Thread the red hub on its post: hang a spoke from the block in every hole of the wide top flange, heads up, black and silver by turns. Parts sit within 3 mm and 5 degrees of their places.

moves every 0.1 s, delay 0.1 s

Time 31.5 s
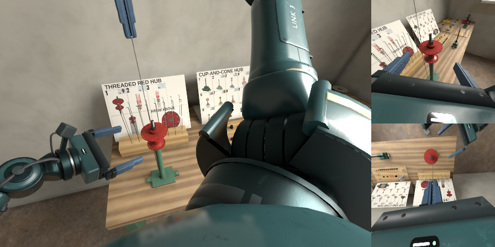C544 R470527349501600497409500458001e539500345 L461587323566534567564521426110e397556218 E445543

R500505501
R500506501
R500506500
hold
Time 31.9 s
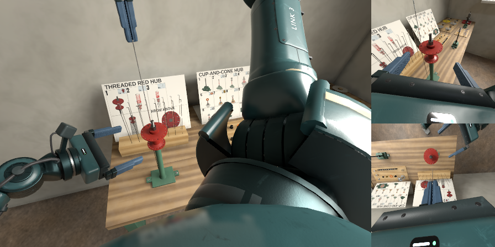C544 R470530349501600497409500458001e539502346 L461587323566534567564521426110e397556218 E445543

hold
R500501500
R500508500
R501518500
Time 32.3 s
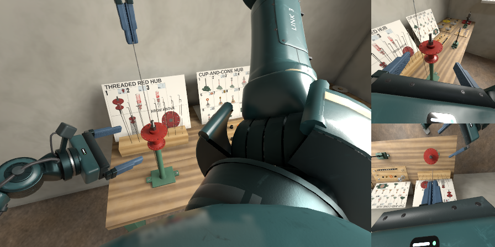C544 R470531349501600497409500458001e540502346 L461587323566534567564521426110e397556218 E445543

R501532501
R501544500e509516507
R501551500e510518507
R501553500e508518506
